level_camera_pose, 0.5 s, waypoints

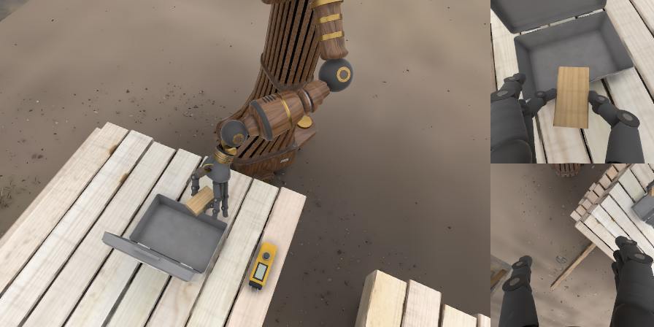R -416 380 951, 0 100 0, 39 0 -92, 126, tips 0 -75 145, 23 74 147, 0 74 147, -23 74 147. L -48 949 480, -36 79 -49, -72 10 68, 43, tips 0 32 144, 23 -78 145, 0 -29 146, -23 -84 143. Camera 1853, 7 84 54, 100 -9 0
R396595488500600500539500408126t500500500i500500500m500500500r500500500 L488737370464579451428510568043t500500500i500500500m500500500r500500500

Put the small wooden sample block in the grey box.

L469738350480579442411510544029t500475492m500537485r500495496
